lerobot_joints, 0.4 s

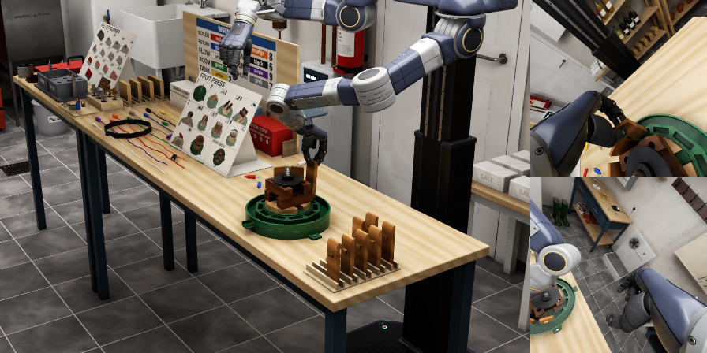R joints 62 91 -72 103 87 -71 11, 500 -212 433, 0 0 -100, 86 50 0, 28, tips 15 17 125, 15 77 125, 6 44 74, -10 40 66, -21 39 60. L joints -4 70 -97 60 111 -88 -122, 347 -69 176, -1 -11 -99, 100 -3 -1, 7, tips 15 -36 124, 23 -58 125, 5 -57 126, -10 -43 56, -22 -42 51. Torso joints 788. Base. Camera 1618 1647 979, -50 -78 -37, -84 54 -1
{"right_j1.pos": 62.3, "right_j2.pos": 90.5, "right_j3.pos": -72.4, "right_j4.pos": 102.7, "right_j5.pos": 87.4, "right_j6.pos": -70.8, "right_j7.pos": 11.0, "right_grip.pos": 29, "right_thumb_x.pos": 15.1, "right_thumb_y.pos": 17.0, "right_thumb_z.pos": 124.5, "right_index_x.pos": 14.9, "right_index_y.pos": 76.8, "right_index_z.pos": 125.0, "right_middle_x.pos": 6.0, "right_middle_y.pos": 43.7, "right_middle_z.pos": 74.4, "right_ring_x.pos": -9.8, "right_ring_y.pos": 40.4, "right_ring_z.pos": 65.8, "right_little_x.pos": -21.5, "right_little_y.pos": 39.2, "right_little_z.pos": 59.8, "left_j1.pos": -3.7, "left_j2.pos": 70.1, "left_j3.pos": -96.6, "left_j4.pos": 60.4, "left_j5.pos": 111.4, "left_j6.pos": -87.7, "left_j7.pos": -122.1, "left_grip.pos": 7, "left_thumb_x.pos": 15.1, "left_thumb_y.pos": -35.9, "left_thumb_z.pos": 124.2, "left_index_x.pos": 23.5, "left_index_y.pos": -58.0, "left_index_z.pos": 125.1, "left_middle_x.pos": 5.4, "left_middle_y.pos": -57.2, "left_middle_z.pos": 125.6, "left_ring_x.pos": -9.9, "left_ring_y.pos": -43.3, "left_ring_z.pos": 55.8, "left_little_x.pos": -21.8, "left_little_y.pos": -41.6, "left_little_z.pos": 51.0, "t1.pos": 787.8, "forward.pos": 0.0, "left.pos": 0.0, "turn_left.pos": 0.0}

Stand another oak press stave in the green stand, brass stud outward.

{"right_j1.pos": 62.2, "right_j2.pos": 90.6, "right_j3.pos": -72.4, "right_j4.pos": 102.7, "right_j5.pos": 87.4, "right_j6.pos": -70.8, "right_j7.pos": 11.0, "right_grip.pos": 29, "right_thumb_x.pos": 14.9, "right_thumb_y.pos": 16.8, "right_thumb_z.pos": 124.5, "right_index_x.pos": 14.5, "right_index_y.pos": 76.4, "right_index_z.pos": 125.0, "right_middle_x.pos": 5.9, "right_middle_y.pos": 43.3, "right_middle_z.pos": 74.7, "right_ring_x.pos": -9.8, "right_ring_y.pos": 40.4, "right_ring_z.pos": 65.9, "right_little_x.pos": -21.3, "right_little_y.pos": 39.2, "right_little_z.pos": 59.9, "left_j1.pos": -4.7, "left_j2.pos": 69.2, "left_j3.pos": -96.7, "left_j4.pos": 58.7, "left_j5.pos": 110.8, "left_j6.pos": -87.8, "left_j7.pos": -123.7, "left_grip.pos": 0, "left_thumb_x.pos": 16.4, "left_thumb_y.pos": -55.0, "left_thumb_z.pos": 117.2, "left_index_x.pos": 21.9, "left_index_y.pos": -48.8, "left_index_z.pos": 121.7, "left_middle_x.pos": 5.1, "left_middle_y.pos": -46.4, "left_middle_z.pos": 120.6, "left_ring_x.pos": -10.0, "left_ring_y.pos": -43.5, "left_ring_z.pos": 55.6, "left_little_x.pos": -21.2, "left_little_y.pos": -41.1, "left_little_z.pos": 51.5, "t1.pos": 787.8, "forward.pos": 0.0, "left.pos": 0.1, "turn_left.pos": 0.0}
